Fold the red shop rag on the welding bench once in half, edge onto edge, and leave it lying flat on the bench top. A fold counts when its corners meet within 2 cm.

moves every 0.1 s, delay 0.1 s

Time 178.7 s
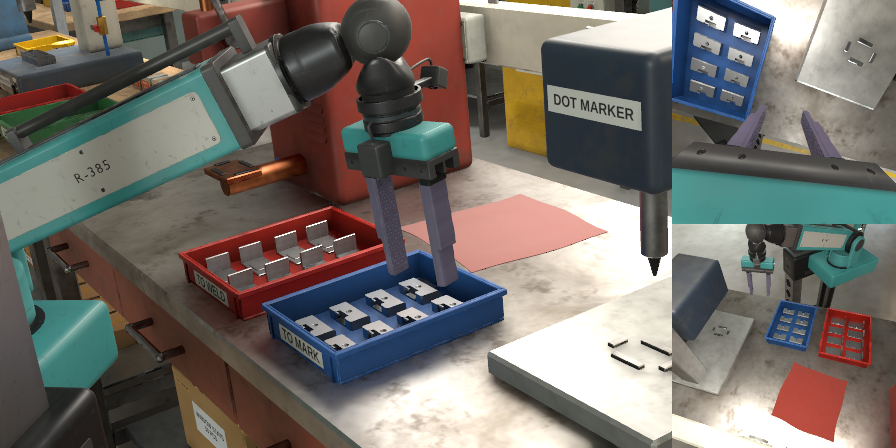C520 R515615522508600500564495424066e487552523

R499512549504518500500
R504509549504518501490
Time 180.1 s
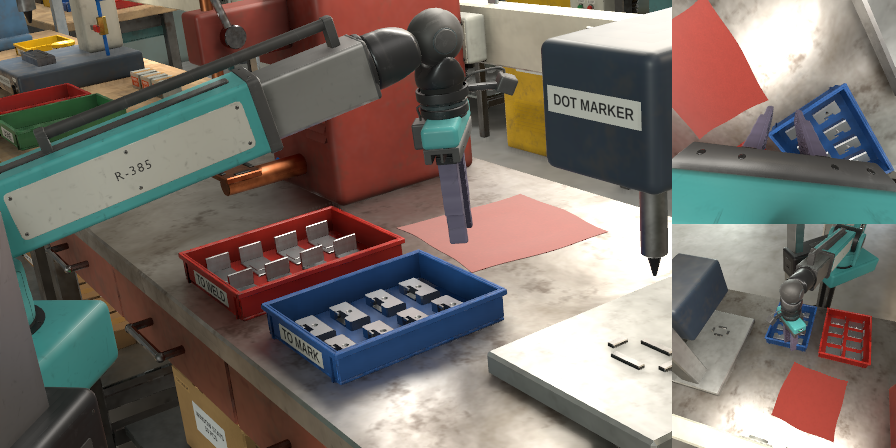C520 R533631590504600504473505404040e506564578

R506513517500508502500
hold
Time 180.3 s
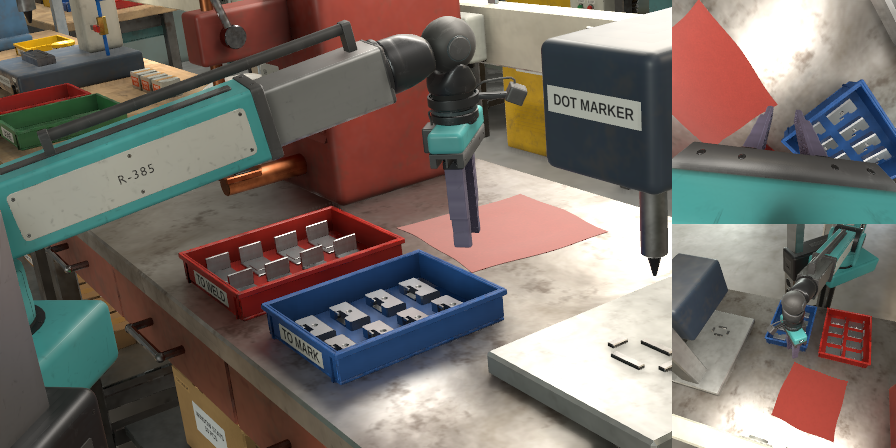C520 R535634595501600503465504406040e511568584

hold
hold
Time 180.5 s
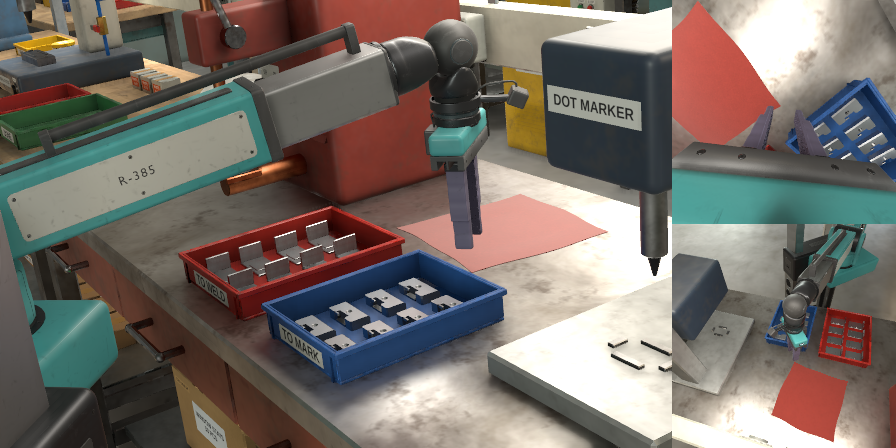C520 R536635596502600503464504407040e511569585

R500502502
R501516510500499501500
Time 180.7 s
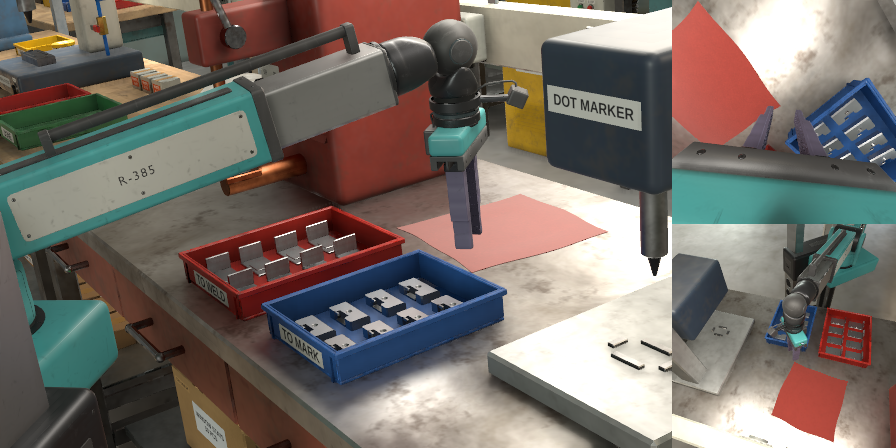C520 R536635596502600504464504407040e511569585

R502529516
R503529514
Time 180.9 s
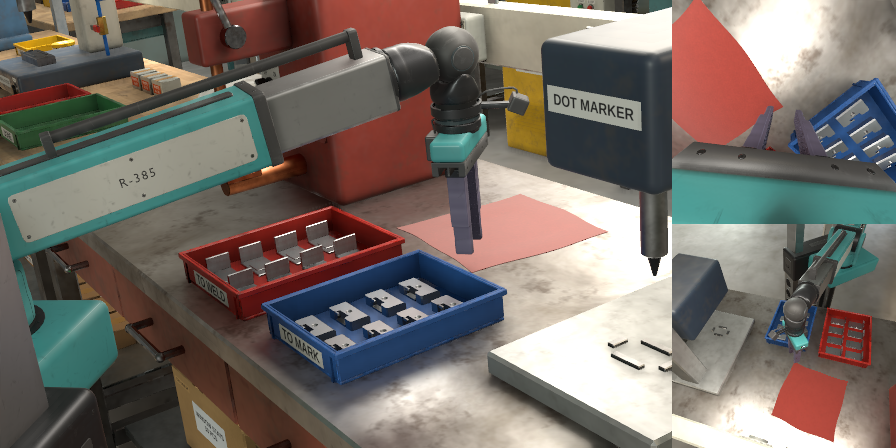C520 R536639599501600504464504407040e512571587

R501521507
R500515502
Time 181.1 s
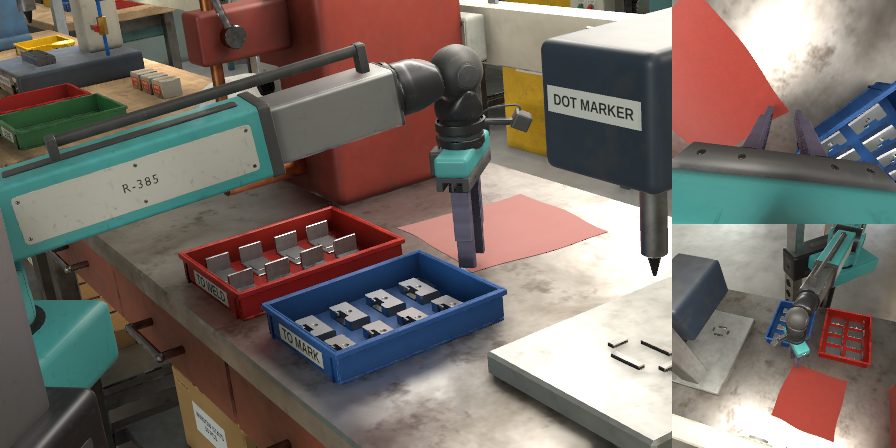C520 R537645601501600503465503407040e513577589

R500511500
R500506500
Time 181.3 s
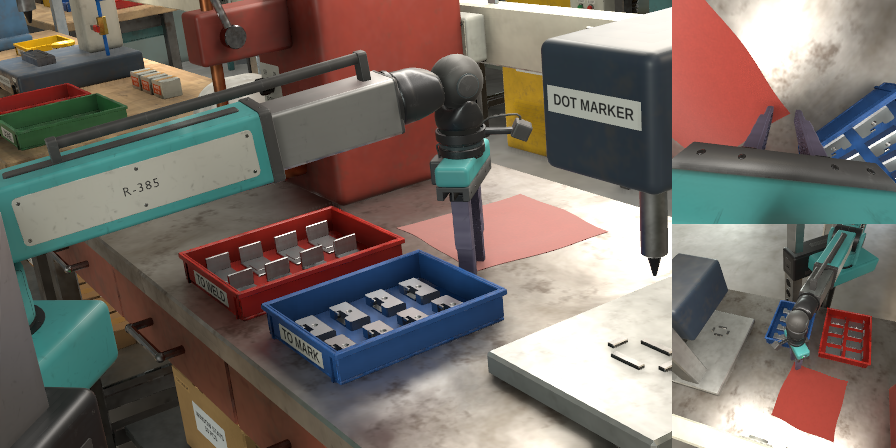C520 R537648602501600504465504407040e513580590

hold
hold
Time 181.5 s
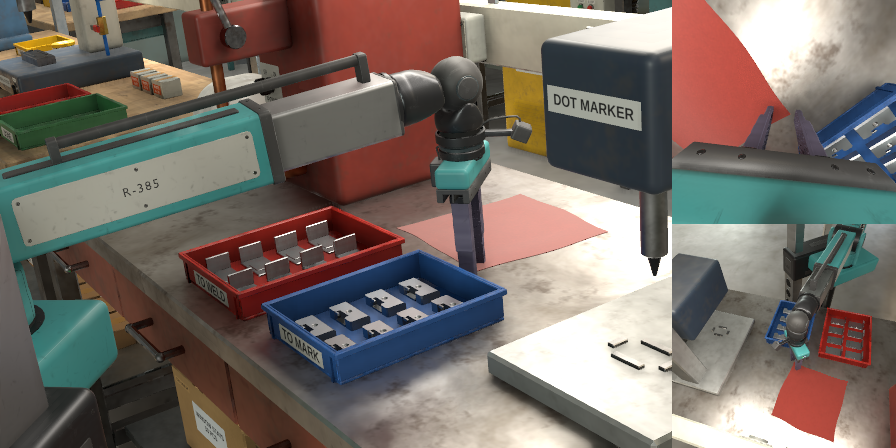C520 R537649602501600503465504407040e513580590

R500502501500499500489
R501501502500499500479
R501501504
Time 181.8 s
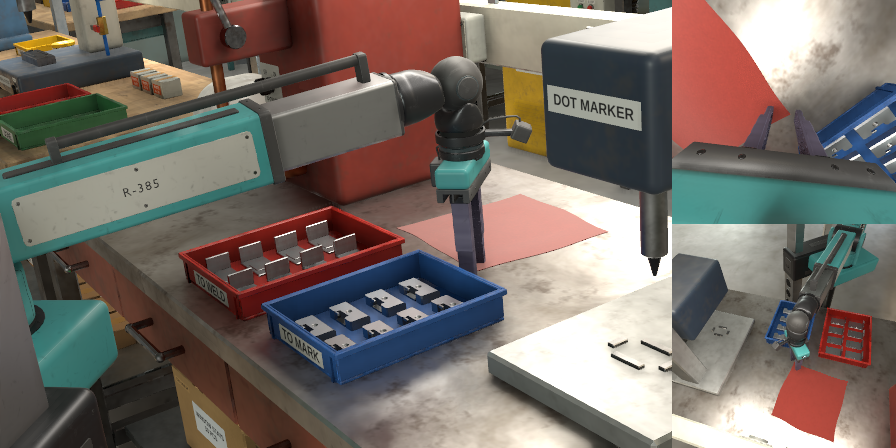C520 R537649602501600503465503406040e513580590

R501501505501500500470
R501501505
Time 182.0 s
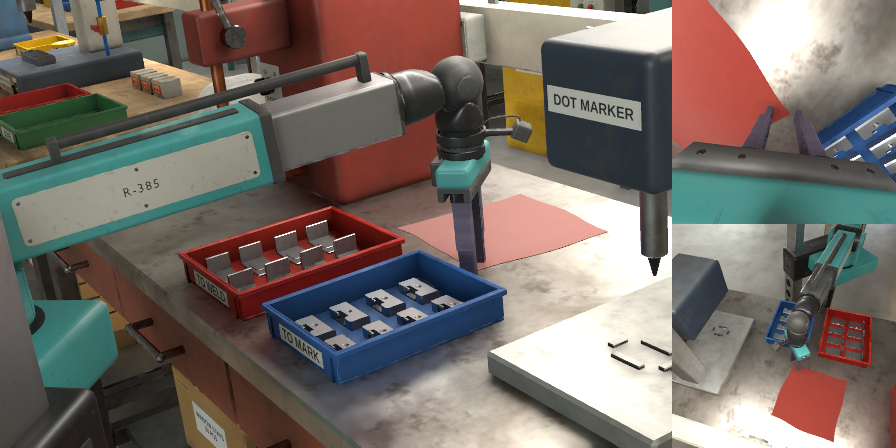C520 R537649602501600503465504406032e513580591

R502501504500500500494
R502501505500500500495
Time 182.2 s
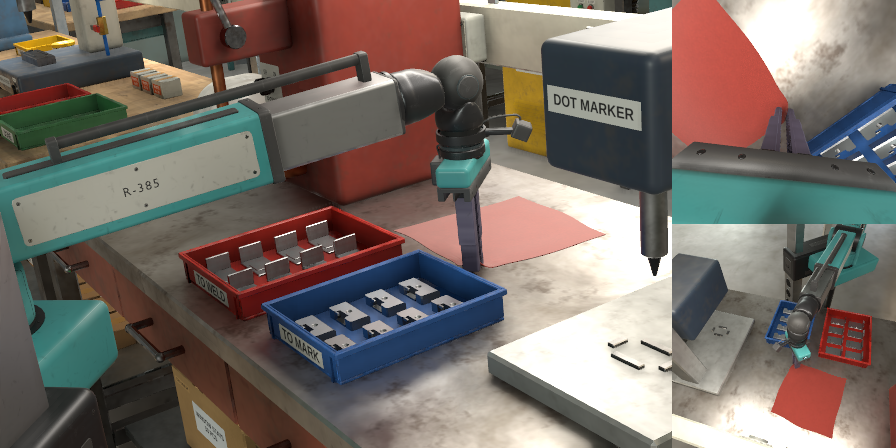C520 R537648603501600504465504406009e513580591

R502501505
R502501504
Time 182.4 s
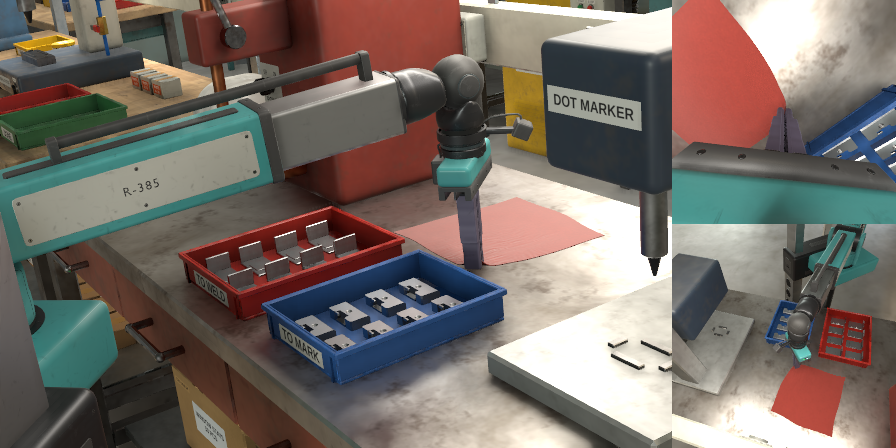C520 R538648604501600504465504406002e514580592

R502501503
R501501502
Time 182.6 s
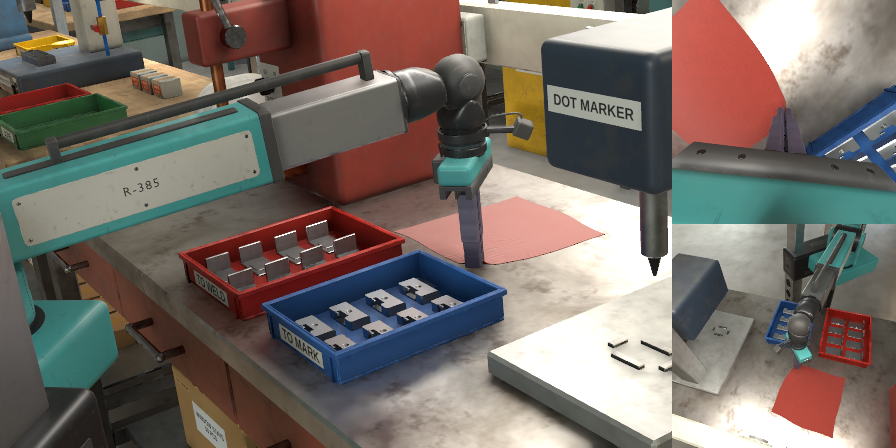C520 R538648605501600504465504406002e514580593

hold
hold
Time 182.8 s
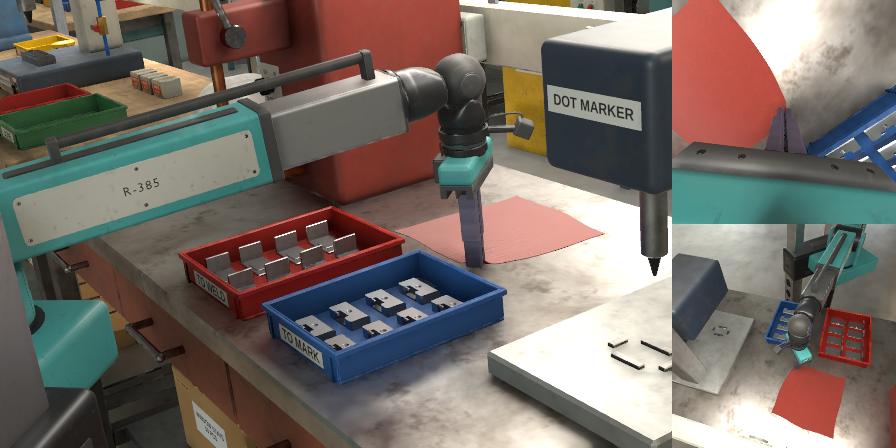C520 R538648605501600504465504406002e514580593

R501493501499494501500
R501486502498487501500
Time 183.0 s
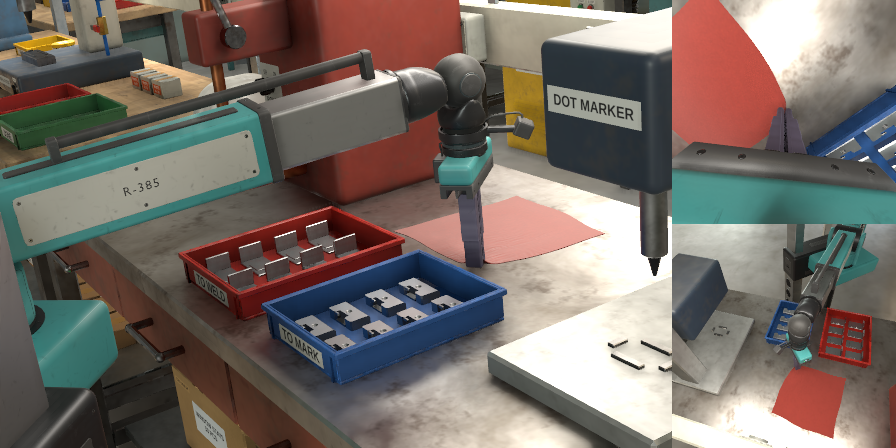C520 R538648606501600504466504406002e514580593

R502482504498484501500
R502482505498484500500
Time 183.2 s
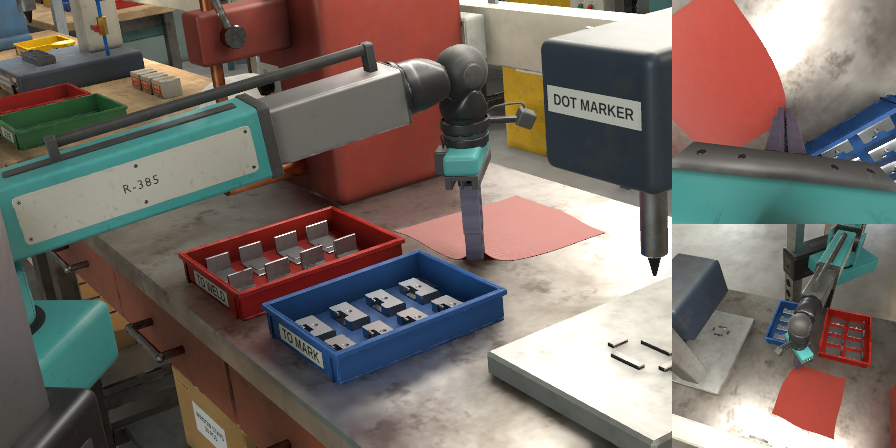C520 R539645606500600502477502403002e515578594

R503484506498485500500
R504486507499485500500
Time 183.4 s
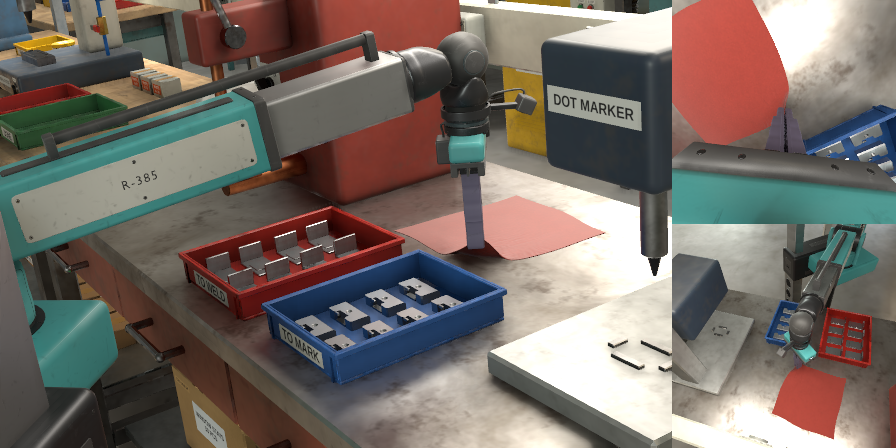C520 R539641607500600501488501401002e516574596

R506487510499485500500
R508489513500485500500
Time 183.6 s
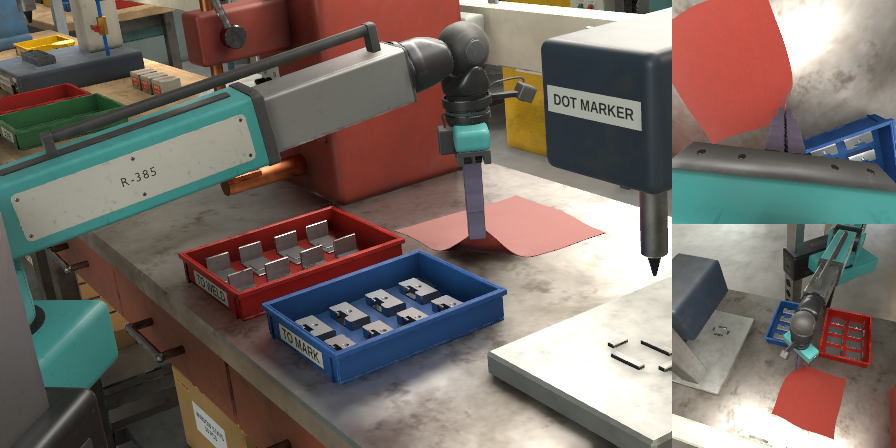C520 R540638609500600500499500400002e517572598

R512491519500484500500
R514492524500484500500
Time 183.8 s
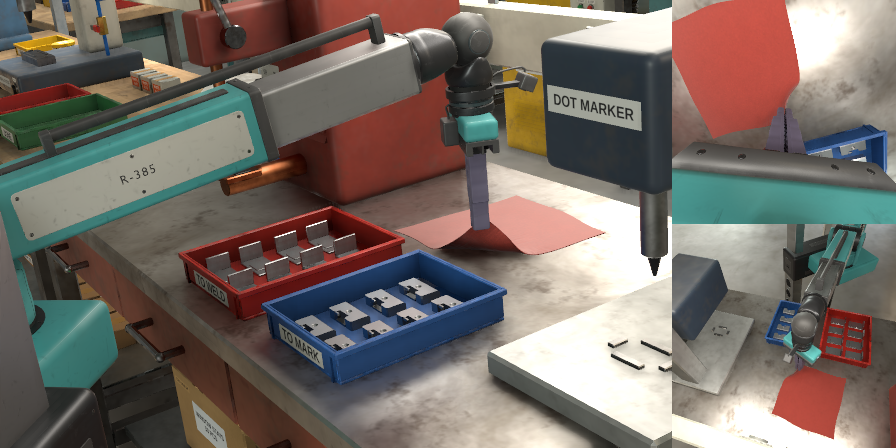C520 R542636612500600500511500401002e519569601

R513492526500485500500
R509492526500485500500
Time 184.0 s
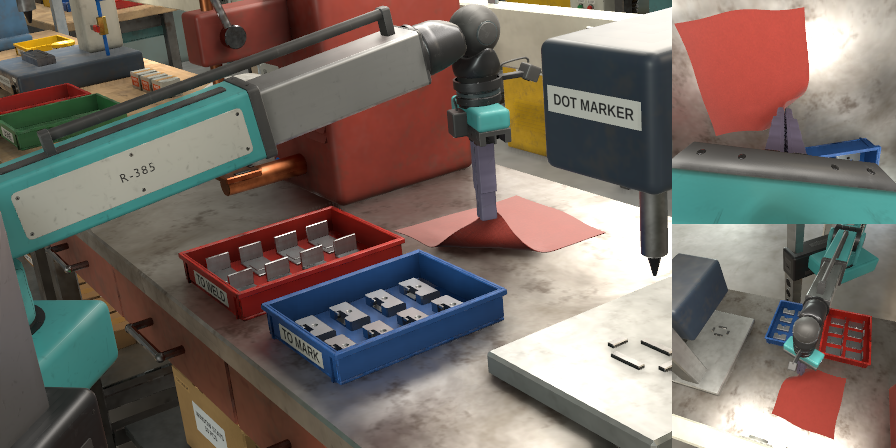C520 R546634617499600500523500403002e523568605

R505492524501485500500
R500493523501484500500
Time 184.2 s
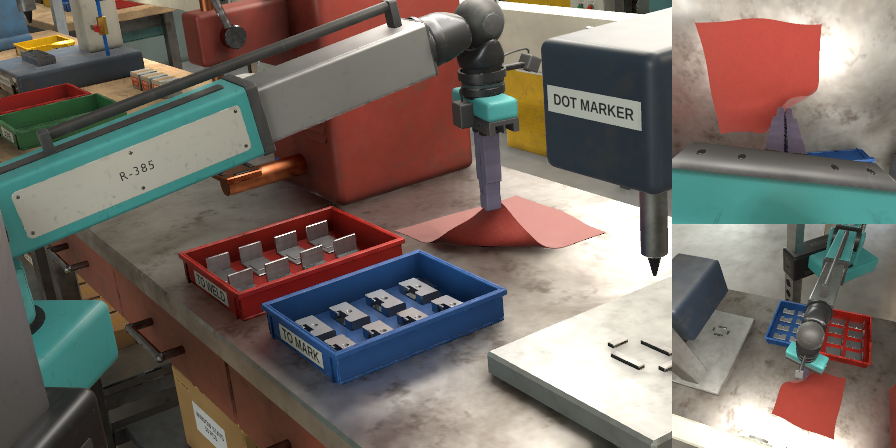C520 R547632623499600500533500406002e525566610

R497493523500484500500
R496493524500484499500
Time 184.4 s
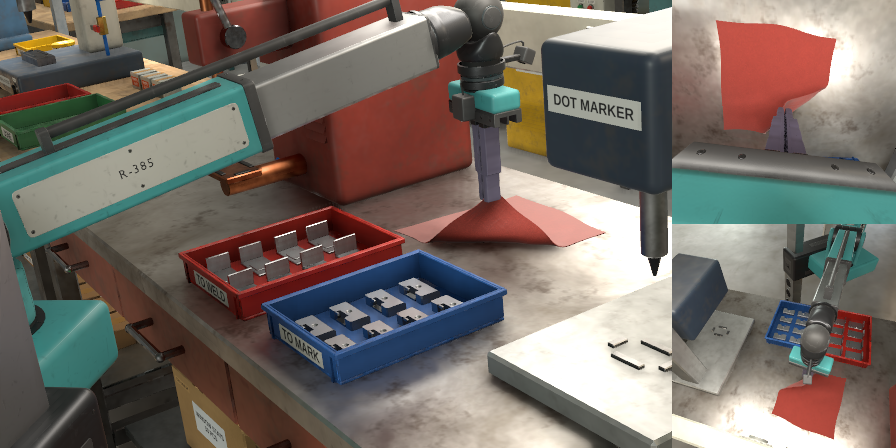C520 R547631627499600500544501410002e526565614

R495494525501484499500
R493495526501484500500
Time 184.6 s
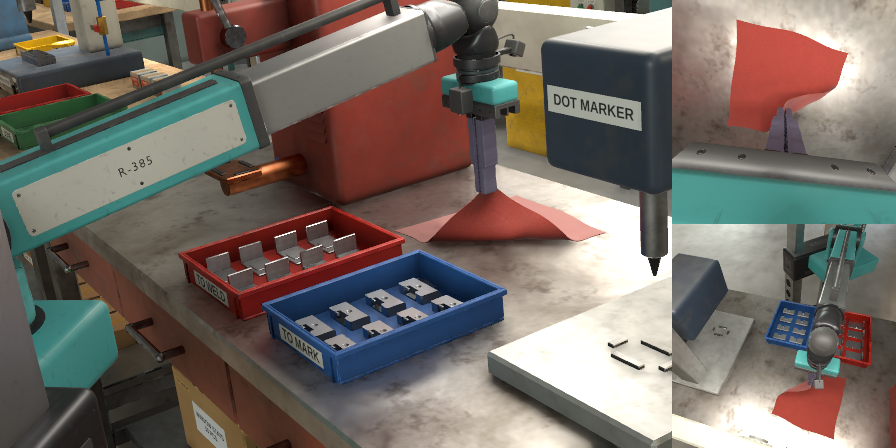C520 R547629633500600500555500416002e526563619

R491495526500484500500
R489496527500484500500
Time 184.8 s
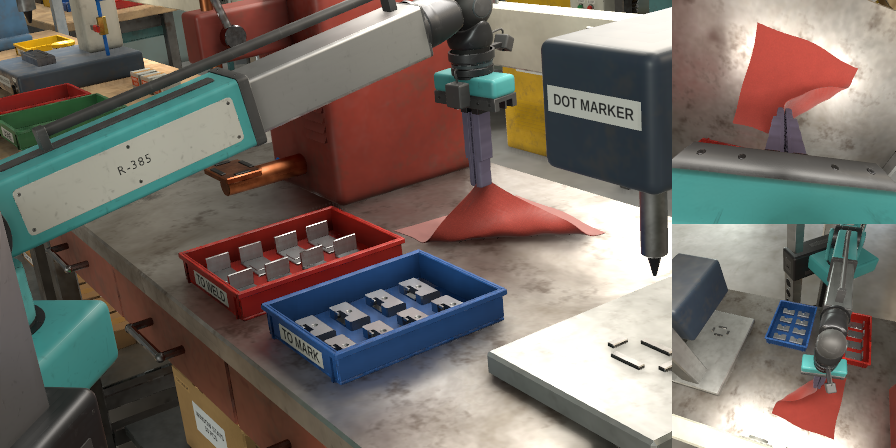C520 R545628638500600500564501424002e525563624

R486499527500485500500
R482502528500484500500
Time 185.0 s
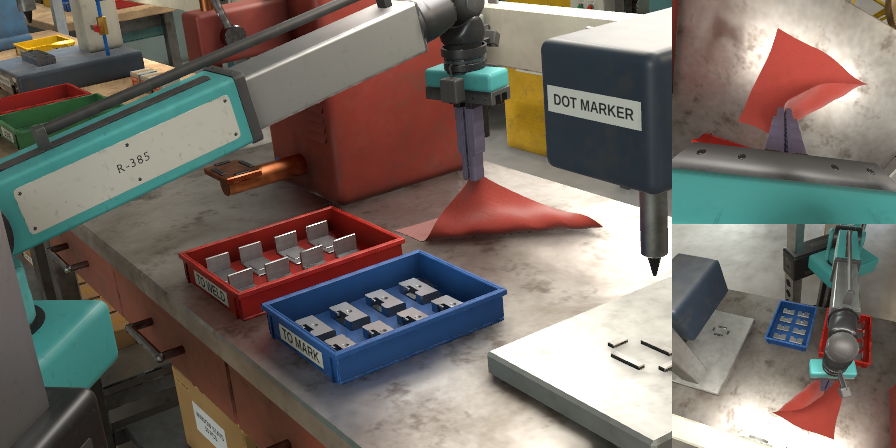C520 R543628644500600500573500432002e523562629

R475506529500483500500
R469509529501483500500
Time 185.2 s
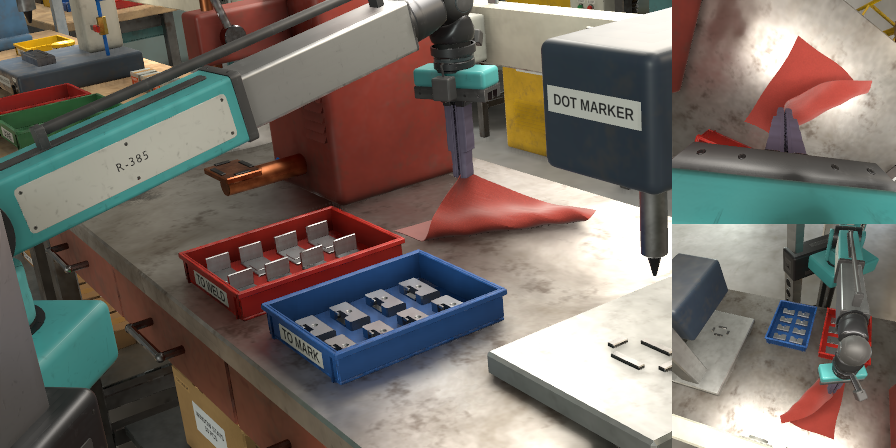C520 R539628650500600500581500441002e520562635

R466510523501485500500
R468509515500488500500
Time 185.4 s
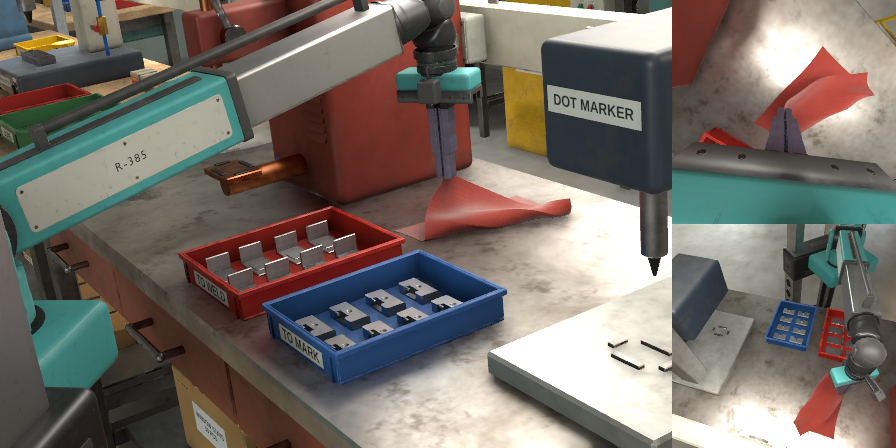C520 R532630657500600500587500452002e514564640

R474504501500493501500
R481498487500496501500
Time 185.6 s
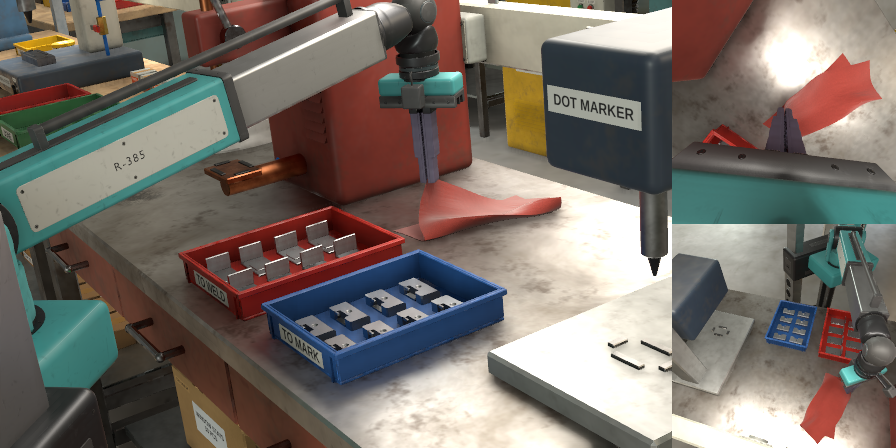C520 R525632659500600500591500459002e508565643

R488492472
R493489465500499500500
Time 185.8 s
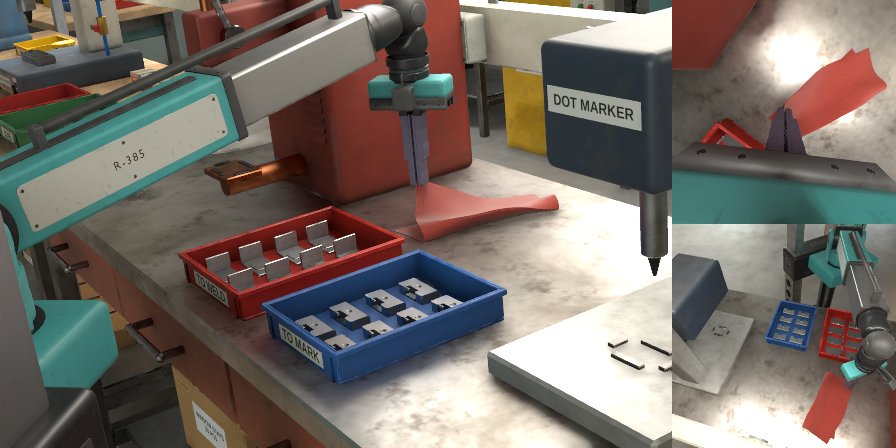C520 R522631655500600500592500461002e504565641

R497492475
hold
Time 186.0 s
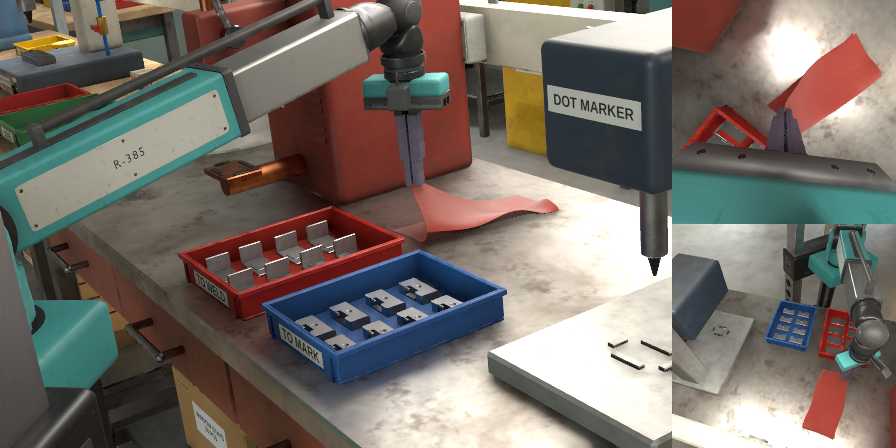C520 R520629648500600501592500461002e501564634

hold
hold
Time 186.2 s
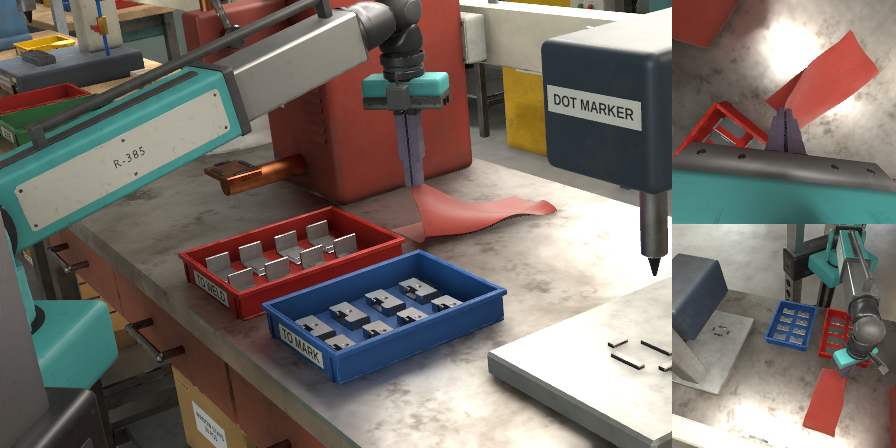C520 R520629647500600501592501461002e501563631

hold
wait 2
R494511501499498499500
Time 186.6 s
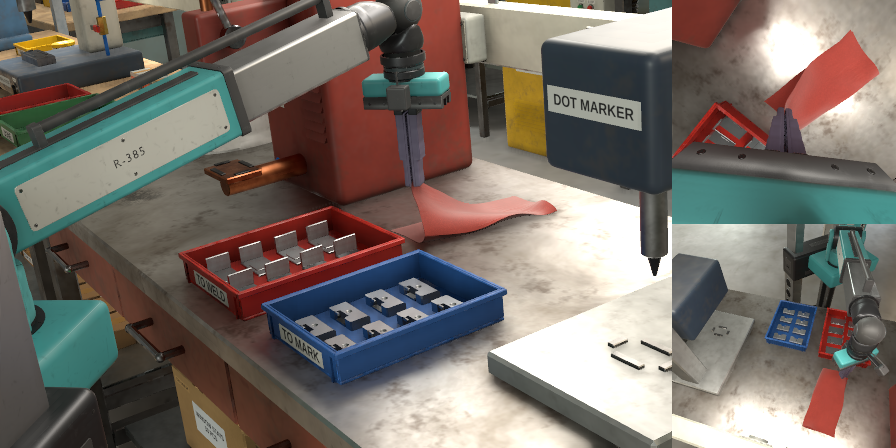C520 R520629647500600500592500461002e501563632

R488522502499496497500
R487528502499495496500
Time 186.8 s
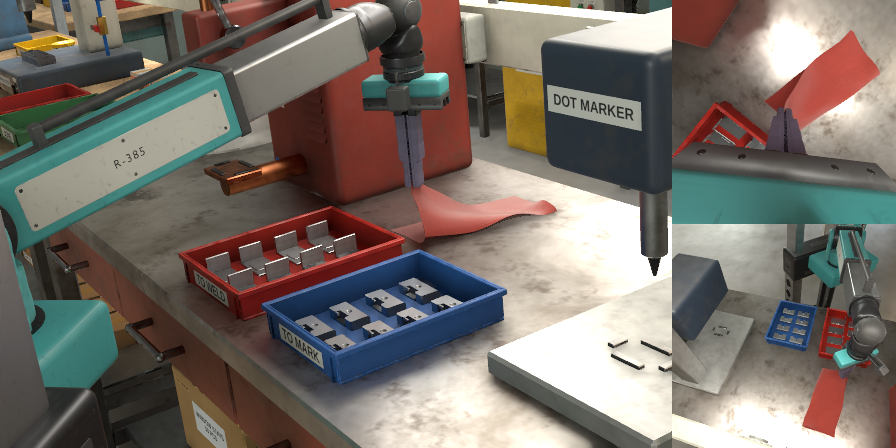C520 R519630647500600500593500462002e500564632

R489527501499495496500
R492524502499497497500
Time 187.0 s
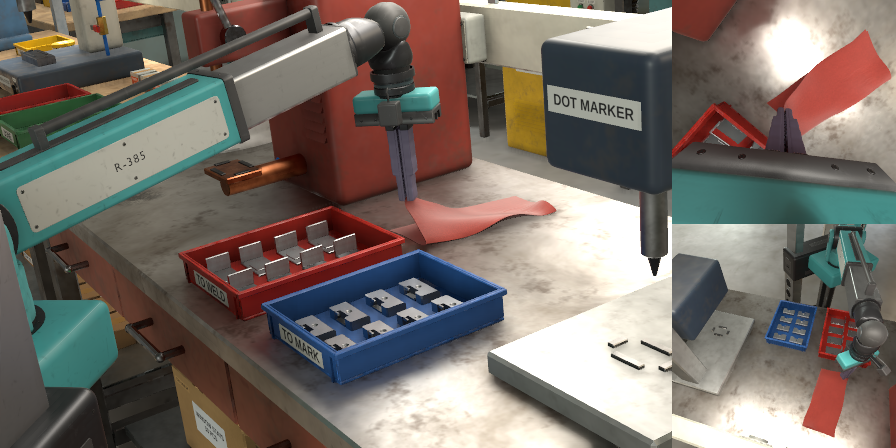C520 R517636648503600499594497465002e495570633

R494520502499498497500
R497514501
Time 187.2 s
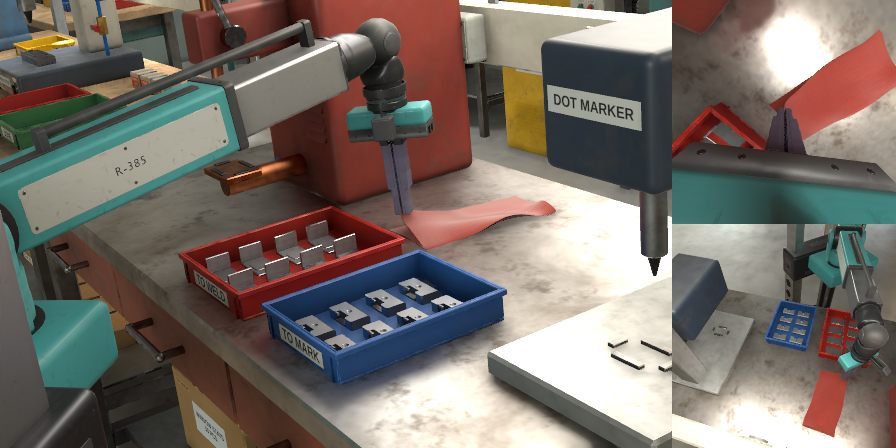C520 R515642648505600498595494468002e492574633

R498510500500499499500
hold
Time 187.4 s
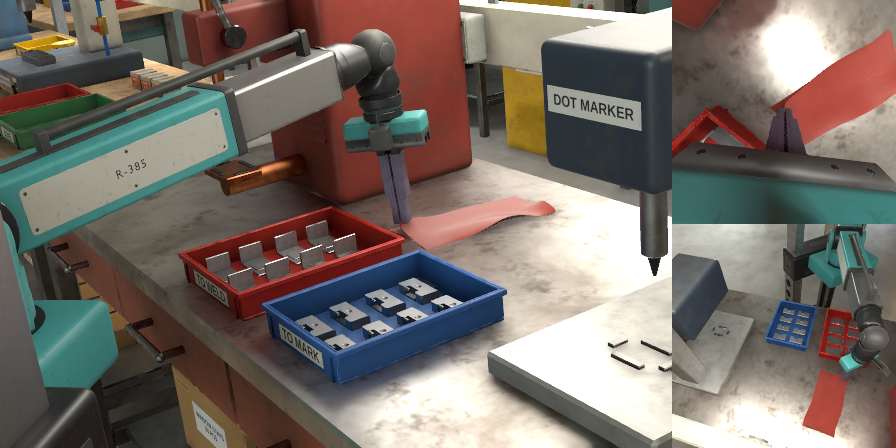C520 R514645649507600498595492469002e490577634

hold
hold
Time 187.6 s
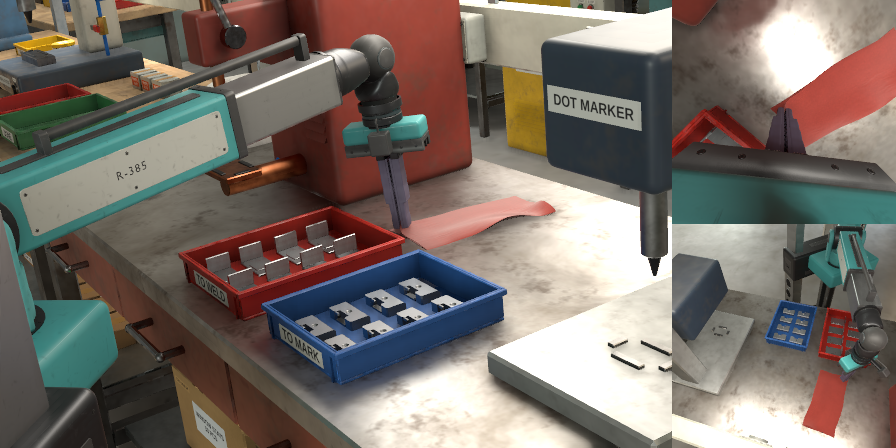C520 R514646648507600498595492469002e490579634

hold
R500500500500500500534
hold
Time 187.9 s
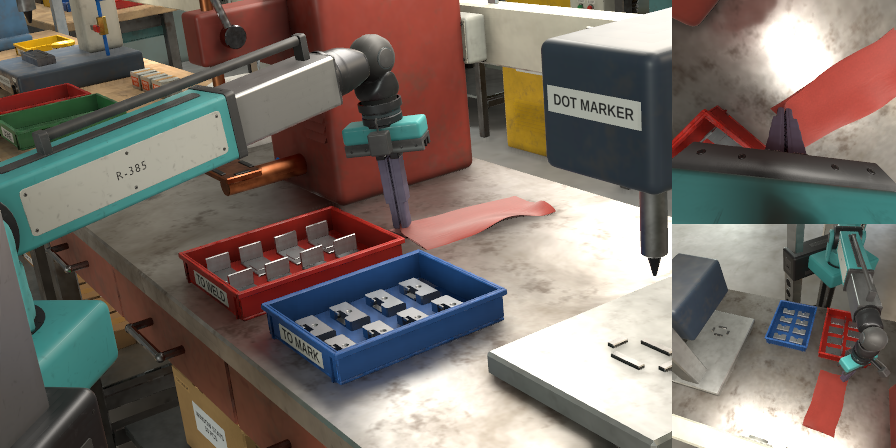C520 R514646648507600498595492469002e490578634

hold
hold
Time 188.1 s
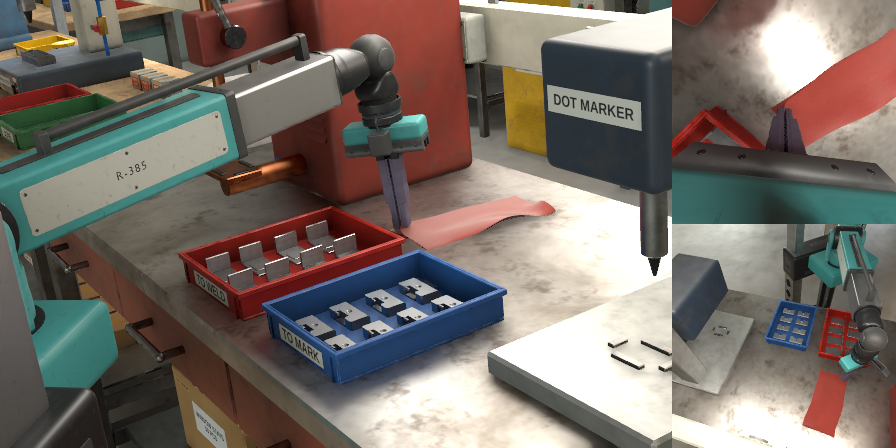C520 R514646648507600498595492469012e490578634

hold
hold
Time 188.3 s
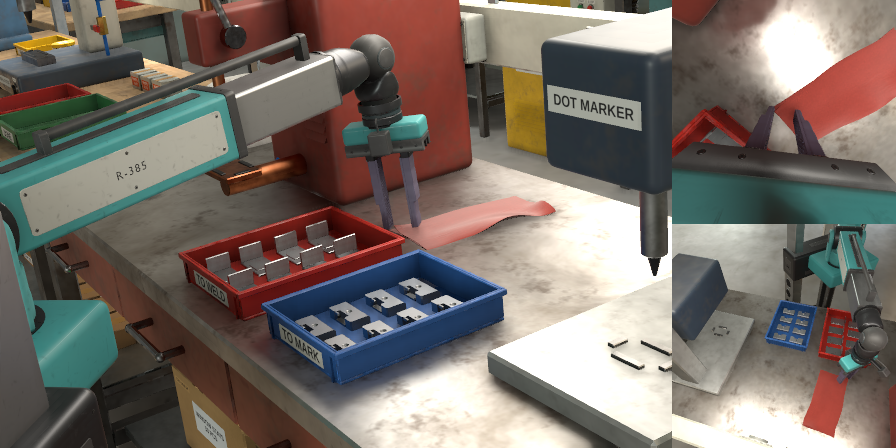C520 R514646648507600498595492469036e490578634

R500498500500500500504
R500490500
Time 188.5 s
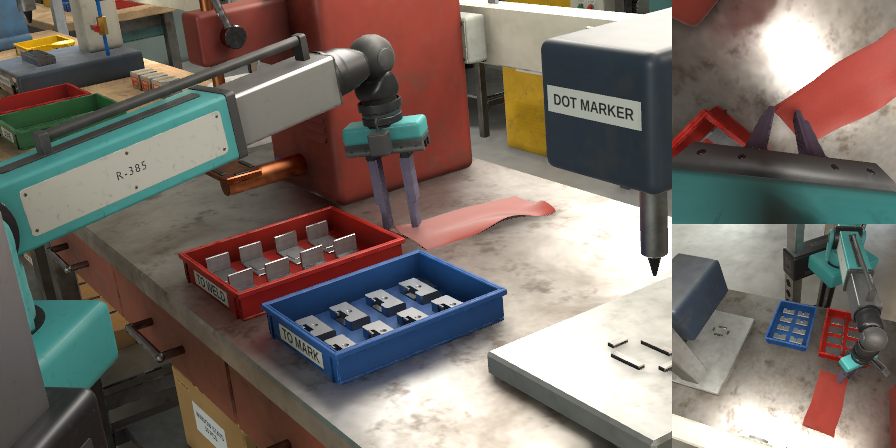C520 R514646648507600498595492469040e490578634

R500480500500500500515
R499467499
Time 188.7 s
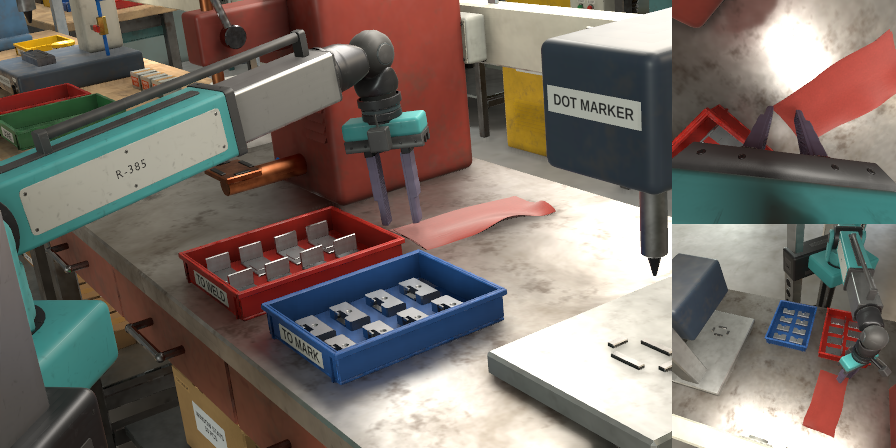C520 R514643648508600498595492469050e490577634

R498456498500500500505
R493451493
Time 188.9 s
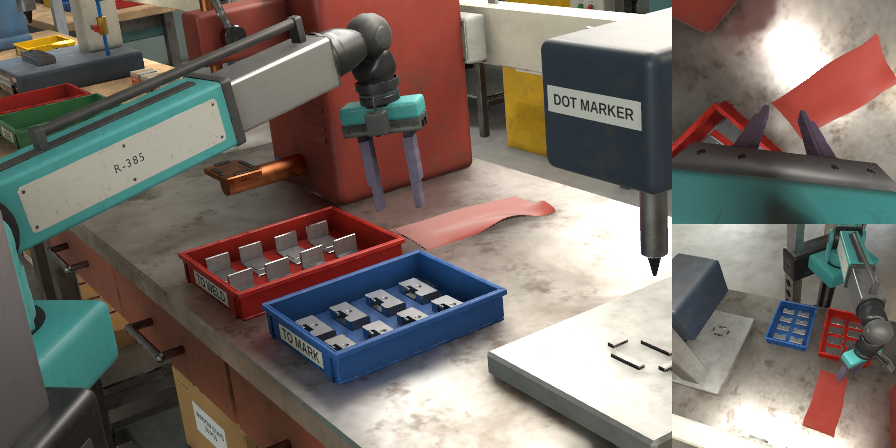C520 R513636648508600498595492469060e490571633

R489453490
R491470492
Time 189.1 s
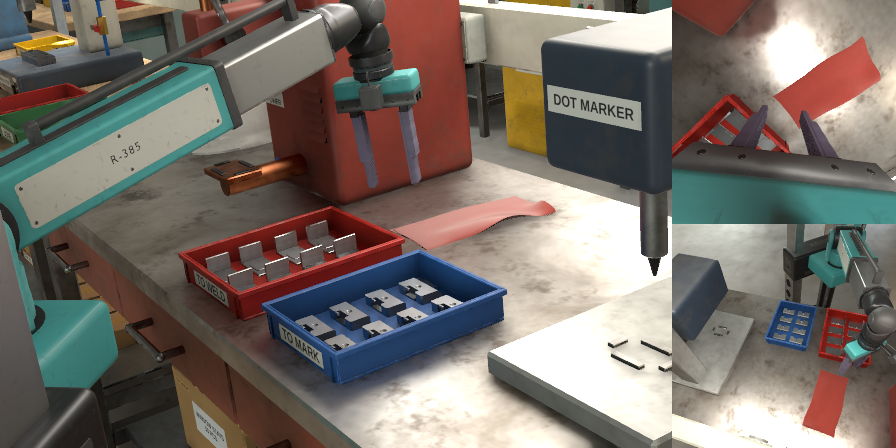C520 R512625647508600498595492469060e489562632

hold
R500500500
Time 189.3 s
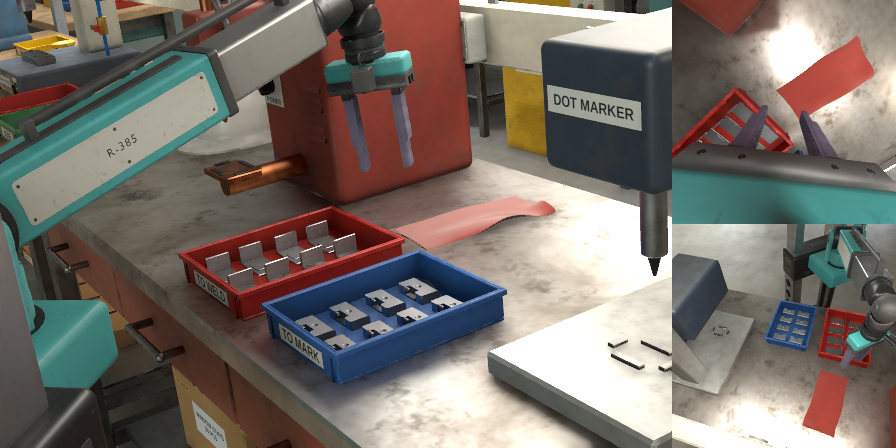C520 R510620645508600498595492469060e486556631

hold
hold
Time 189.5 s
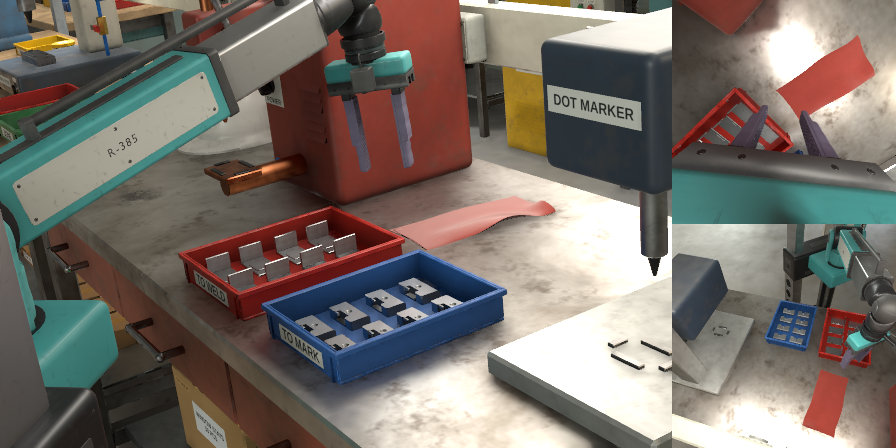C520 R510620645508600498595492469060e486556631

hold
hold
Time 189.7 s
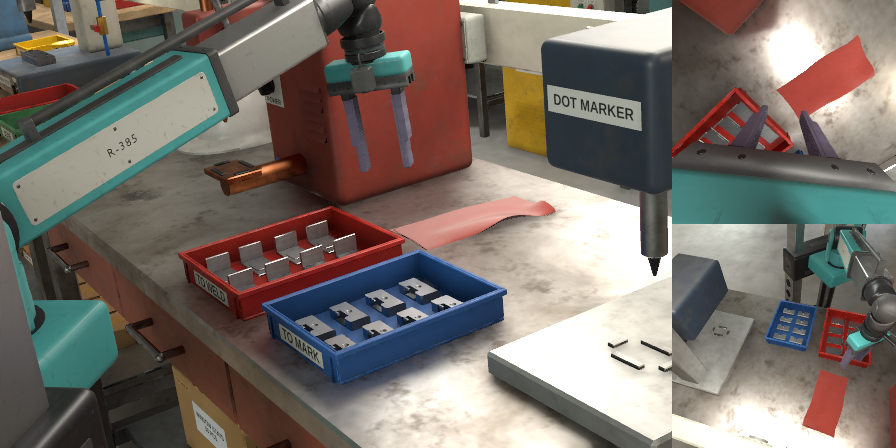C520 R510620645508600498595492469060e486556631

hold
hold
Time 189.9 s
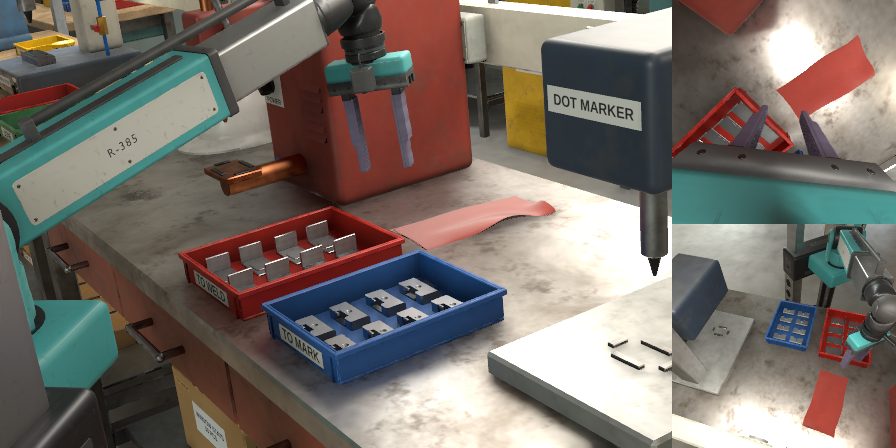C520 R510620645508600498595492469060e487556631

hold
hold
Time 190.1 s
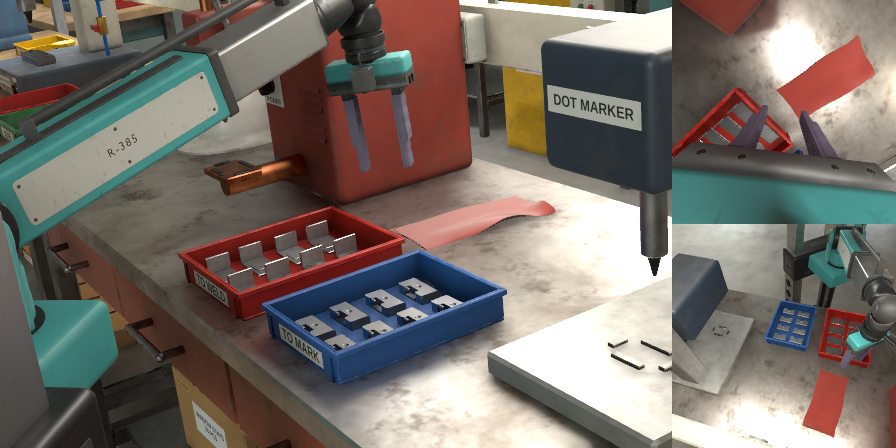C520 R510620645508600498595492469060e487556631

done
